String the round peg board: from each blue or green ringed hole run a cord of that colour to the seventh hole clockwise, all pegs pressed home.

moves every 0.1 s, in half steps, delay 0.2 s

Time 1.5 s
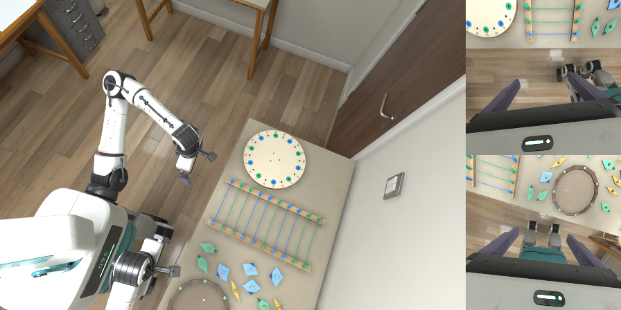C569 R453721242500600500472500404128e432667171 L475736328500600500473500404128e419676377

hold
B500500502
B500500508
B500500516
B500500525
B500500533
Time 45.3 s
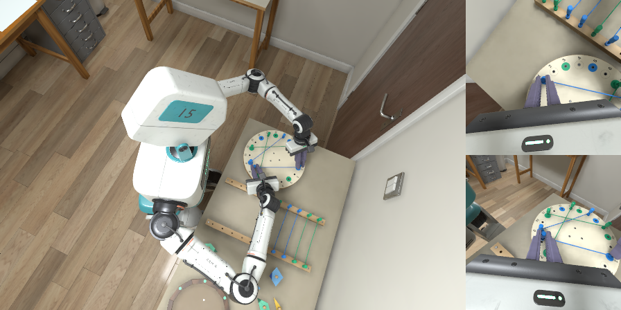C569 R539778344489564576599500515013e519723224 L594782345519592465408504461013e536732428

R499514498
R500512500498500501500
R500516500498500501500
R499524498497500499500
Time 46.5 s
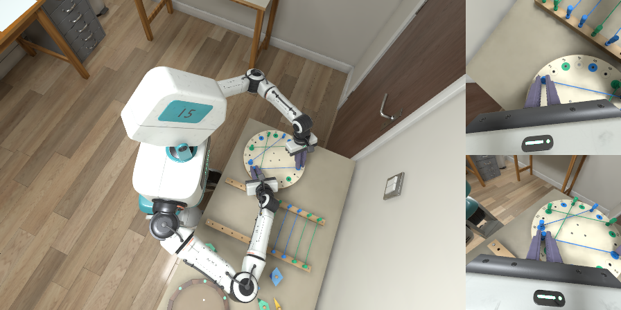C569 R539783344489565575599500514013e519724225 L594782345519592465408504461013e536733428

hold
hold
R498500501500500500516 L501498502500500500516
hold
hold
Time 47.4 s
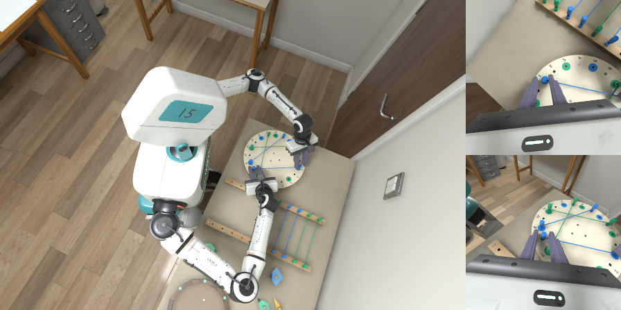C569 R539783344489566575599499514029e519724225 L594781345519592465408504461029e536732428

R502478499 L499486498
R501458493498500501500 L497470497
R498454468496500500500 L484462485500506500500
R497460437493500499500 L471462471498512501500
R497474413488500499500 L462474460498516501500
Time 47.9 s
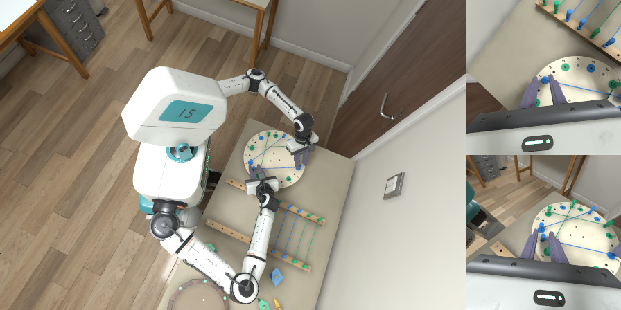C569 R539777342489566574599500514029e518720222 L593777345519592465408504461029e537730427

R496490405488498499500 L457488456496518502500e508496488
R497498402488498499500 L456498452496518502500e508498488
R496500401487500500500 L454500453496518502500
R495502399486500498500 L455502455496518502500
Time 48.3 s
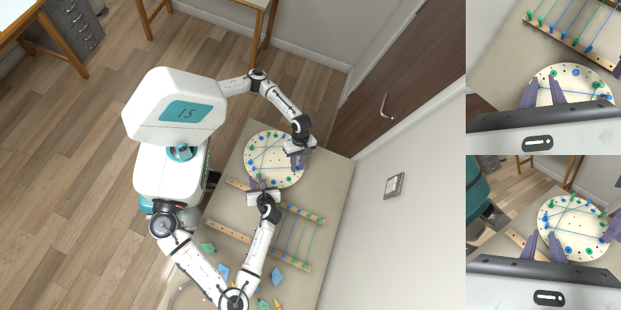C569 R538772323490572569599500514029e506715210 L585772336514591461404503473029e539729425

R496502401486500498500 L455502455496518502500
R498502400487500500500e444484469 L455500455496520502500
R498500400487498500500 L455500455496520502500
R497500398487498500500 L455500455498518501500
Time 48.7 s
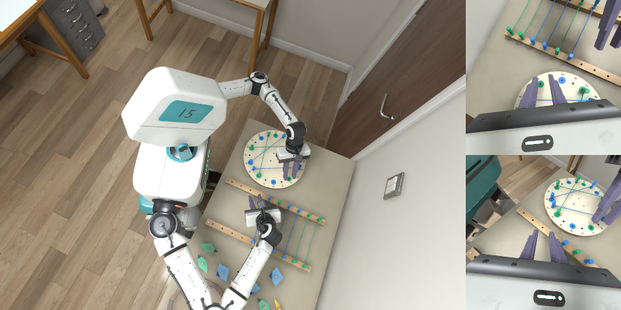C569 R537772301492579561599499514029e493713201 L574772326507590457401502486029e540731420

R495502399486500498500 L456502452498518501500
R496504401486500498500 L457502454496518502500
R497510402487500500500 L456508457496518502500
R499526417488500499500 L463526462496516502500
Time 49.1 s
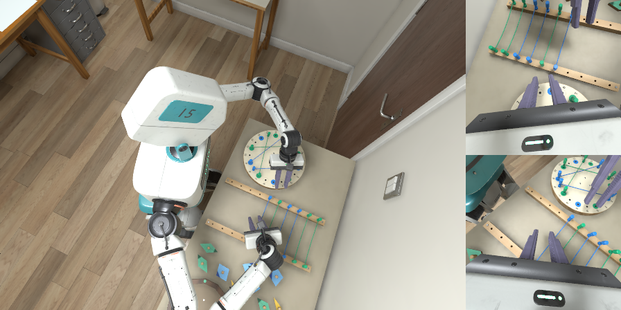C569 R536772278493584553599499514029e480712196 L564772315500589455400501501029e542732414

R496542435491500500500 L470542470498512501500
R499546465494500501500 L484544485
R501538488 L496536495
R500522500 L501522502
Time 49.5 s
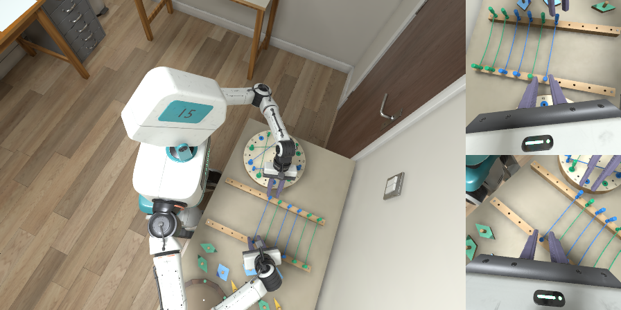C569 R535779262493588547599500514029e474713194 L557779308495589454401500511029e542737410

hold
L500500500
hold
hold
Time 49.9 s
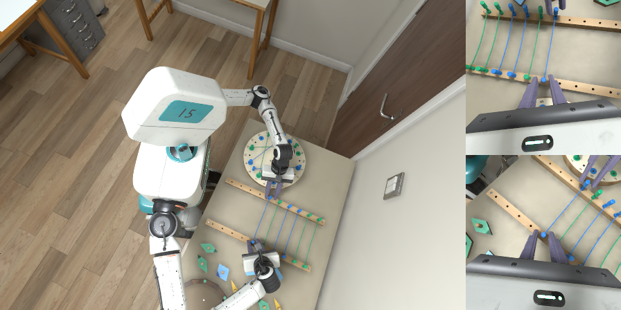C569 R535783261493588547599500514029e474714195 L557783308495589454401500511029e542738411

R500500500500500500471 L500500500500502500472
hold
hold
hold
hold
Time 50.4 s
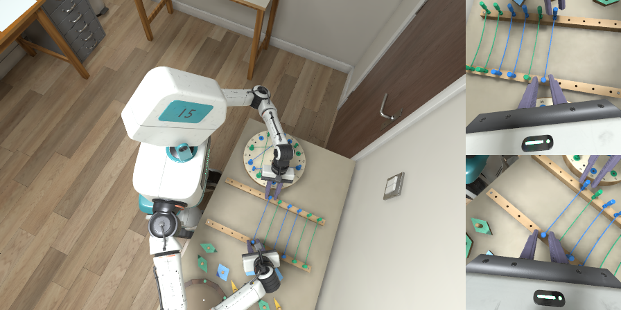C569 R536783261493588546599500514016e474714195 L557783308494589454401500512029e542738410

hold
hold
hold
R500486500 L500486500
R500462500 L500462500
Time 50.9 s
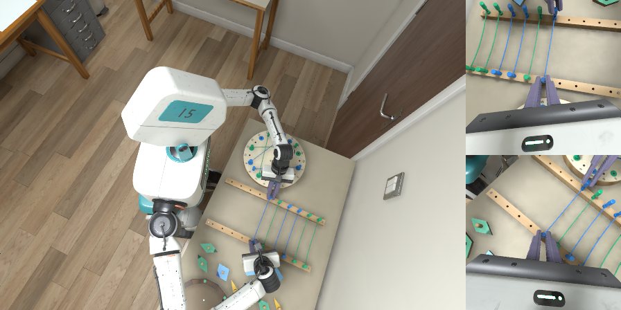C569 R536783261493588546599500514013e474714195 L557783308494589454401500512012e542738410

R505444511 L497444512
R513434527e523478507 L494434534
R522444552e543474513 L491446561
R529470572 L486470588
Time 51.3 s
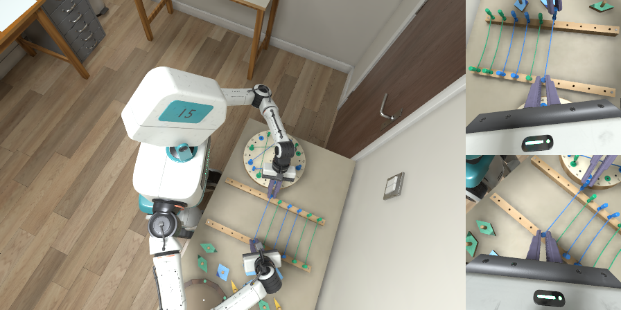C569 R536774263493588547599500514013e476711195 L556774310495589454401500512012e543733413

R536490587 L481490601
R538496592 L480498604e447494595
R539500594 L480500604e440486594
R540502596 L477502603501500502500
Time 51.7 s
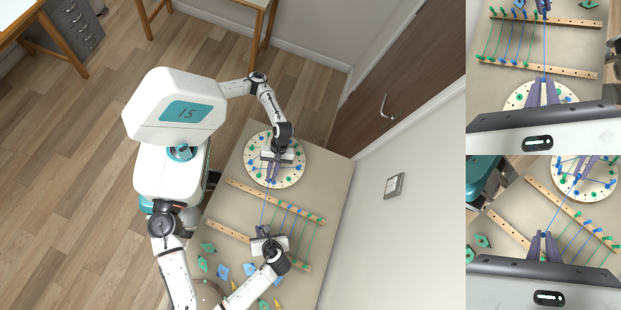C569 R543767280493588546599501515013e493708201 L553767329495588453401501512012e534731432

R539500599 L479502602
R539498599 L478500600
R539500599 L479500598
R539504599 L479504593
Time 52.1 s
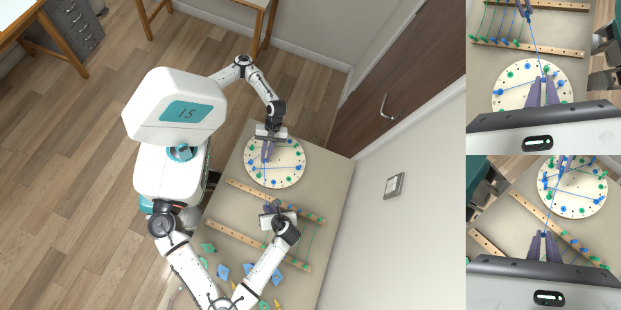C569 R552767301492588546599501515013e511706214 L549768352495588453401500511012e517728451

R537512593 L481512586
R533524586 L482526579
R524536562 L487536557
R512542525 L495542527
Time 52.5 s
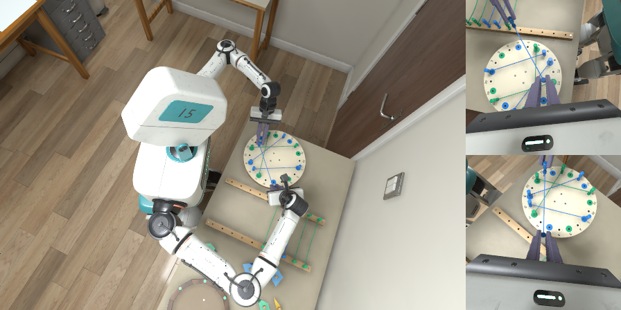C569 R560769322492588546599501515013e524707231 L544769372495588453401500511012e499721462

R503534503 L498534505
L500516500
R499504498 L500504500
hold
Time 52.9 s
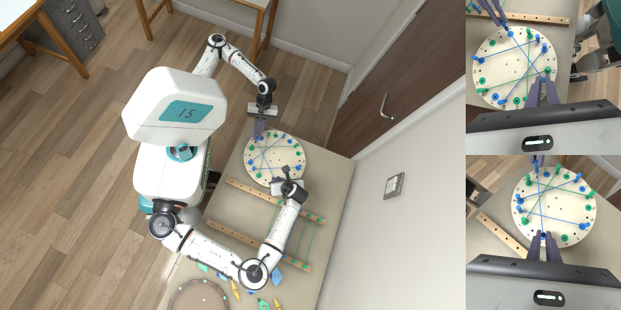C569 R563777328493588547599500514013e526711234 L543777378494588454401500512012e495721464

hold
hold
R500502500 L500504500
R500508500499500503500 L500508500
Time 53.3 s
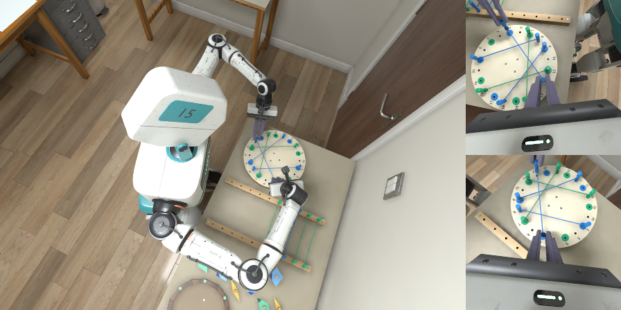C569 R562777328493588546599500514013e526711234 L543777378495588454401500512012e495721464

R499512498 L500512500
R499514498 L500514500
R500516500 L500516500
R500522500 L500522500
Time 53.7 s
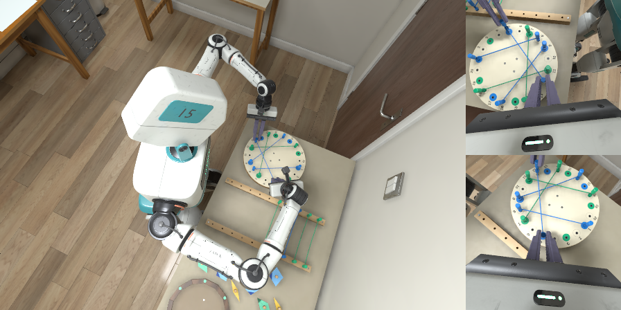C569 R562779328492588546599501514013e526712235 L543779378495588454401500512012e495721463

R499532498496500500500 L501528502503500501500
R501534497 L502532504504500500500
R501534497 L500532504
hold
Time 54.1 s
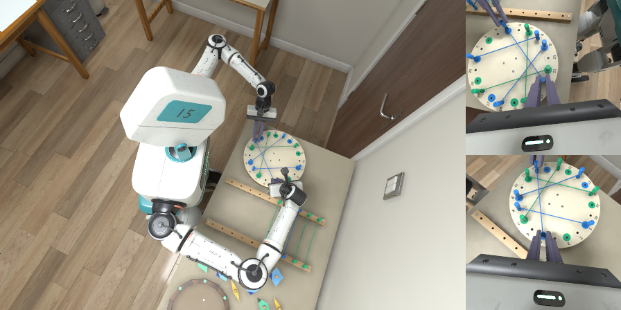C569 R563781328493588546599500514013e526712235 L543782378495588454401501512013e495721463

R498514496496500502500 L501508502
R499502498499500503500 L501498502501500502500
R499498498 L501496502
hold
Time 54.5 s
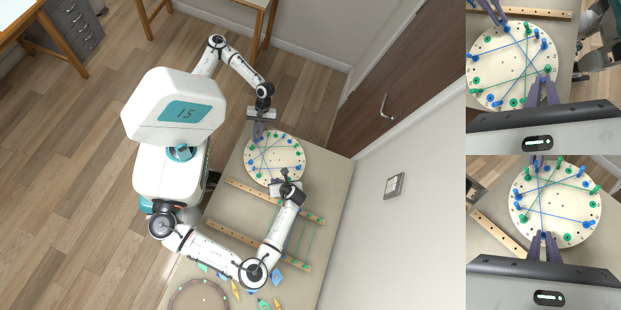C569 R563782328492588547599501514013e526713235 L543782378495588453401500512013e495722463

hold
L501500502
R499498498500500500516 L501504502500500500516
L501506502
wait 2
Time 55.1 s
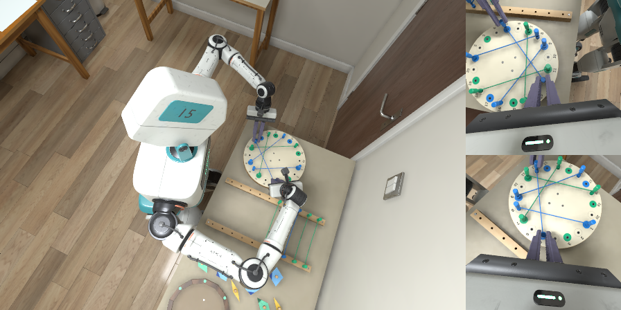C569 R563782328492588547599501514013e526713235 L543782378494588453401500512014e495722463

hold
hold
R500496500 L499496498
R499476498 L500472496
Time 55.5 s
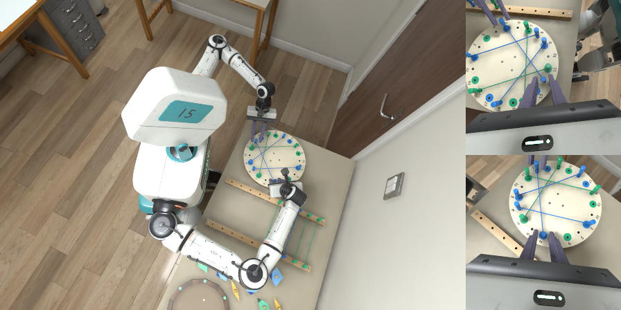C569 R562781328492588547599501514029e526713235 L543783378495588453401500512029e495722463

R497458488e493468490 L504448489500502500500
R491458458497500499500e480470467 L515450456502510499500e556518478
R485470425e465482444 L526468422504516498500
R481484407497500499500 L532484403504520500500
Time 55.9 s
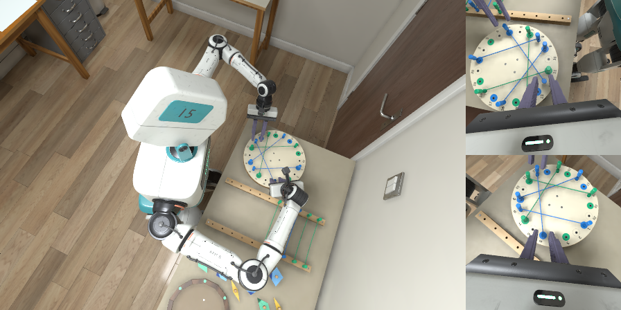C569 R562775326492588546599501514029e524708231 L544775376494588454401500513029e500723461

R478496405 L533494401502520499500
R479500406496498500500 L531500402502520499500
R479500406 L532500399504520498500
R478500405496500500500 L532500399504520498500
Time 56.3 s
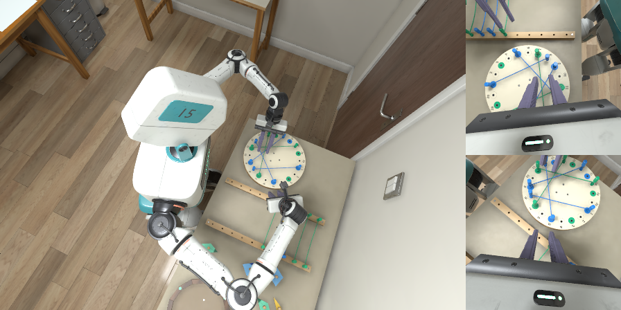C569 R558772306494589544599500514029e513707216 L551772355488589457404500528029e524731444

R480502404496500500500 L533500401503520497500
R480500404 L533502401503520497500
R478500405496500500500 L533502401501518497500
R478502405496500500500 L532502399501518497500e541480393
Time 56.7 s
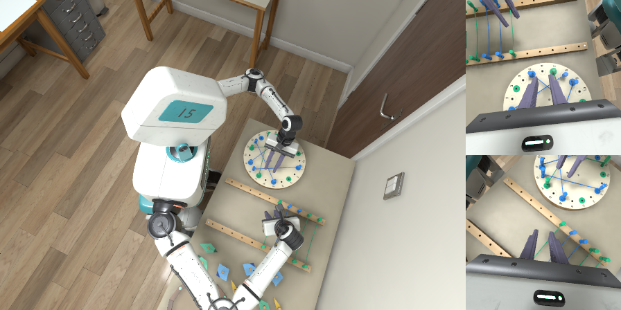C569 R553772284494591542599500514029e499708205 L558772333482591462410500543029e540732420

R479506408496500500500 L531506402501520497500e531478391
R483522415 L530520413501518497500
R485538430496498500500 L524538429501514497500
R490546460 L516546457
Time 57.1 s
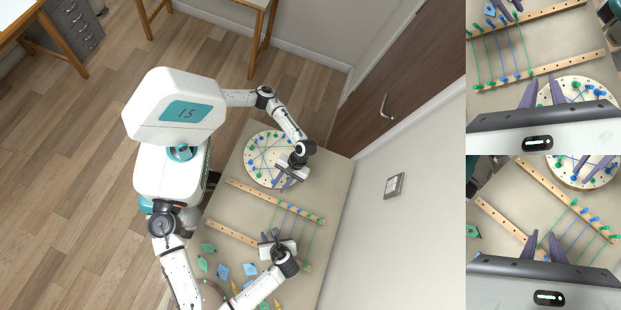C569 R548773264495592540599500514029e486710198 L565773311477592467417499556029e547729395

R497544488 L507544486
R500526500 L503526501
L501508502499500498500
hold
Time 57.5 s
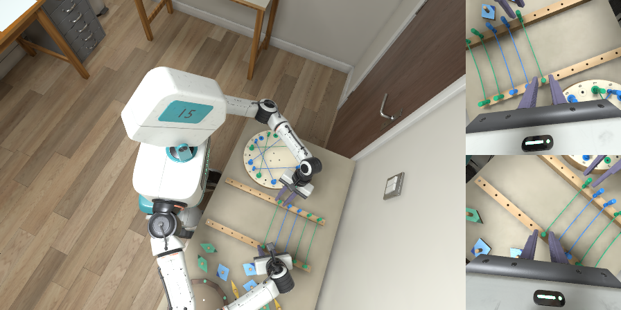C569 R546782256494592538599500515029e483713197 L567783303476592469420499560029e546732389

hold
hold
R501500502500500500471 L500500500500500500471
hold
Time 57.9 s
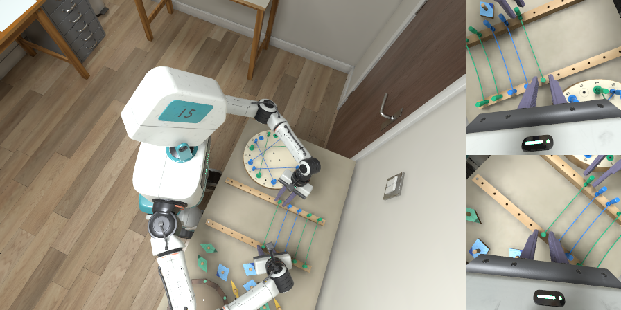C569 R546783256494592538599500515029e483713197 L567783303477592469420500560029e547732389

hold
hold
hold
hold
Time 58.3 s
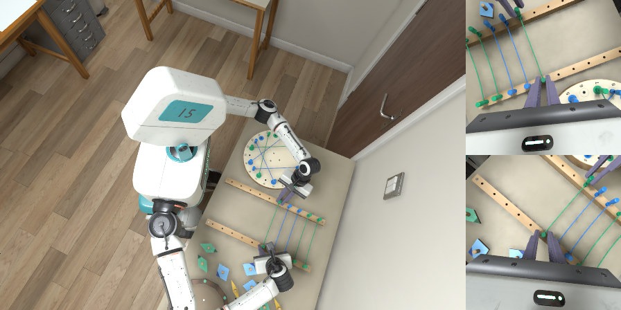C569 R546783257494592538599500515013e483713197 L567783303477592469420500560013e547732389

R500486500 L500486500
R500462500 L500464500
R505444506 L495444513
R514436520e517474508 L487434533500502500500
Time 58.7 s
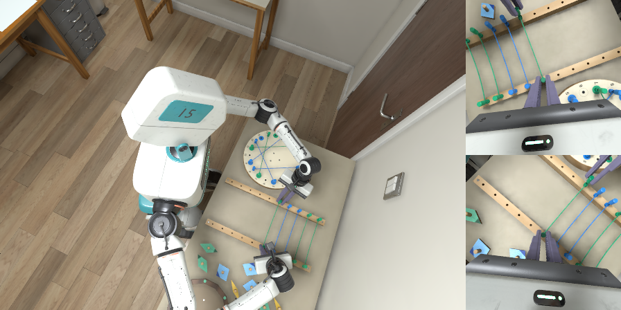C569 R547779257495592538599500515013e483712197 L567779303477592469420500560013e547730389

R528444542 L476444557500506500500
R540468563 L463470581501510502500
R547490577 L455490594499510503500e485506591
R551498586 L452500595499510503500
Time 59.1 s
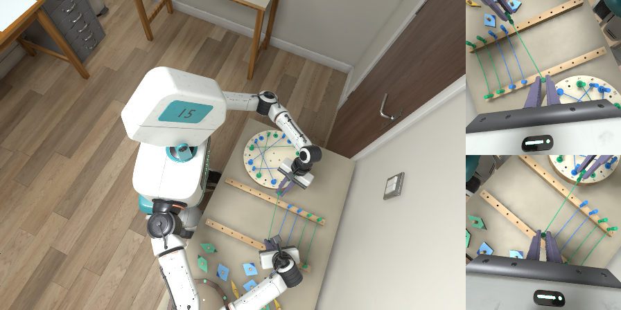C569 R552768265494592538599500515013e492707201 L562768315476592470422501563013e547727400

R551500591 L449502590502512504500
R550500594 L450500583502512504500
R548500594 L454502577501510502500
R545500598 L456502571501510502500
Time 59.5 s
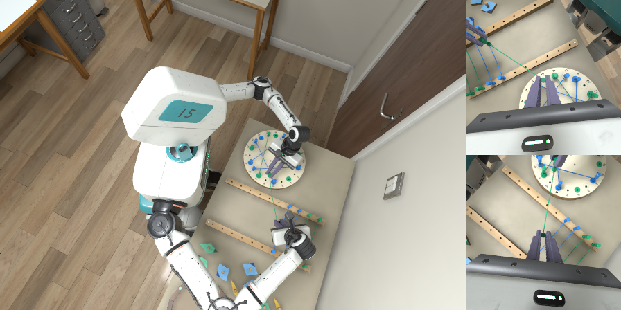C569 R563767285493592538599501515013e509705213 L552767335473592471427500569013e541729420

R543500597 L457502564501510502500
R541500598 L461500558501510502500
R537502600e550494583 L463500553501510502500
R536504600e541492584 L468502550501508502500
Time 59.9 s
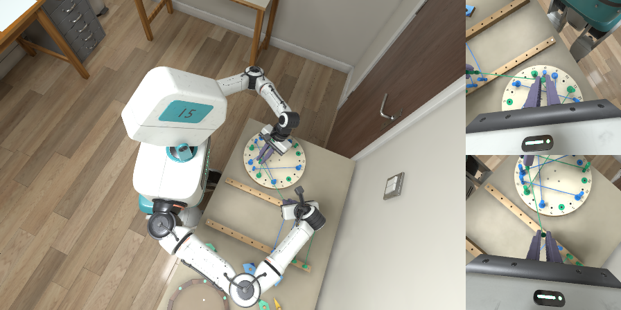C569 R573767307493592538599501515013e523705230 L542768349471592473433500574013e534730433

R531512596e537506584 L472512544501508502500
R528524588e527516578 L476526538500508500500
R519536564 L483536525500506500500
R509542529 L492542512
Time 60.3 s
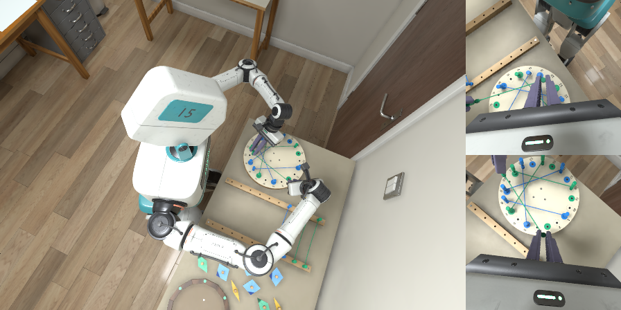C569 R580770328494592538599501515013e531706249 L536771359470592475437500578013e527731441

R502534504 L496534502
L499516498
R501502497
hold
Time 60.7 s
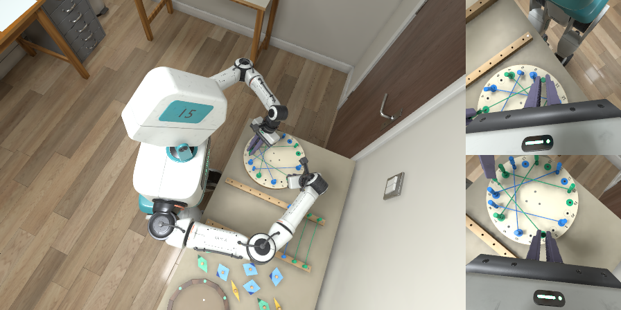C569 R581777332494592538599500515013e532709252 L535777361469592476438500578013e524733443

hold
hold
R498504501501502497500 L500504500501500502500
R498510501 L501508502
R500512500 L501512502503500501500
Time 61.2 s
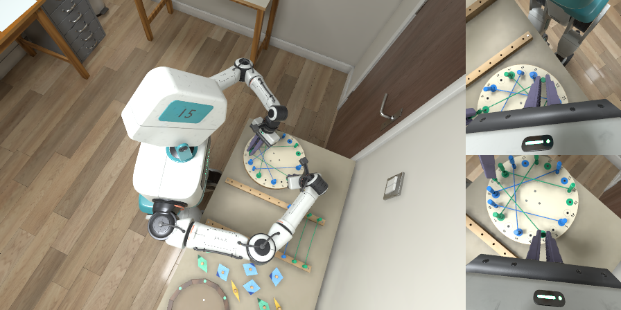C569 R581777332495592538599500515013e532709252 L535777361469592476438500578013e524733443

R500512500 L500514500
R500516500 L500518500
R499522498 L500522500
R501530497497500499500 L501526502502500499500e495502504
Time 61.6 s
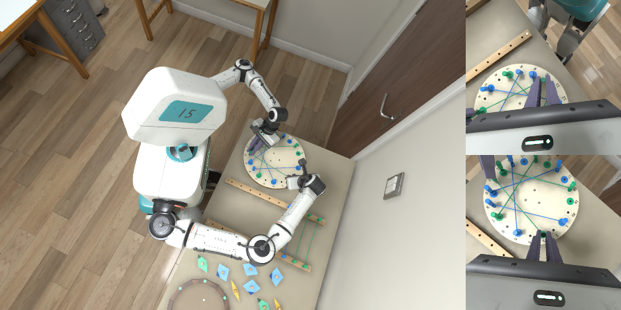C569 R581779332496592539599499514013e532711251 L535780361469592477438499578013e524734443

R501532497496498500500 L499530503
R501532497 L499528503502500499500
R501526497 L501520502
R501512497 L499510503
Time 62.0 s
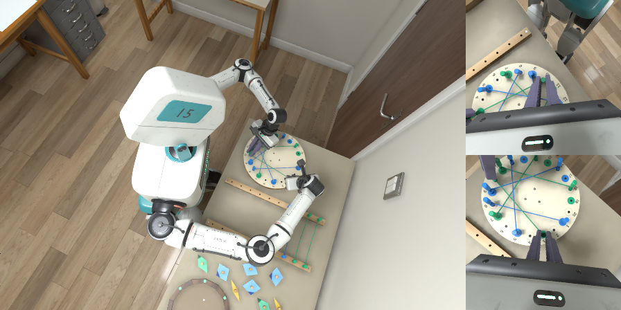C569 R581782332496592539599498515013e532712252 L535782361469592477438499579013e524734443

R501502497498500501500 L499502503501500502500
R501500497 L499498503
R501498497500502500500
hold
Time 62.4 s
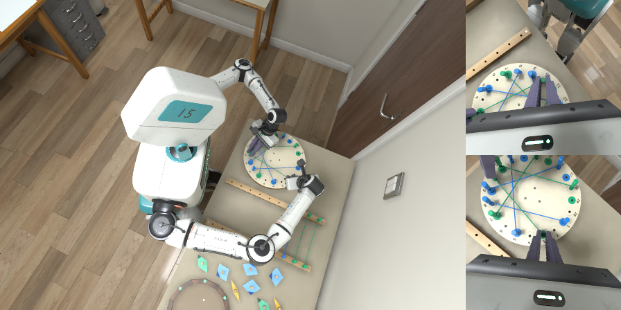C569 R581782332496592539599498515013e532712252 L535782361469592476438499579013e524734443

hold
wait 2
R501500497500500500516 L498498501501500502516
hold
hold
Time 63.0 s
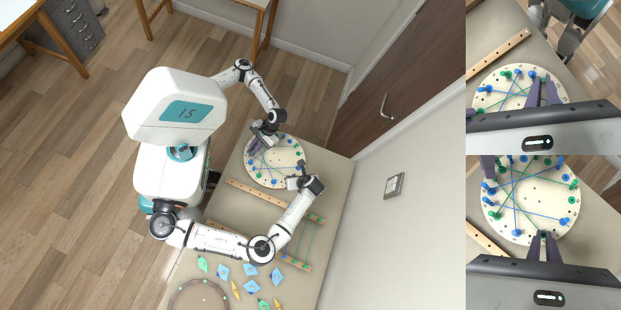C569 R581782332496592539599499514013e532712251 L535782361469592476438499579013e524734443

hold
hold
hold
R498494501 L502496499
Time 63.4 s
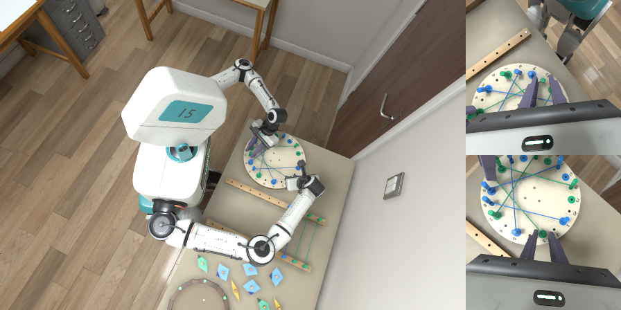C569 R581782332496592539599498514029e532712251 L535782361468592477438499579029e524734443

R498476501 L502476499
R498460492 L506458493500496500500
R490460465 L519460474501484497500
R481470440 L533470452500472500500
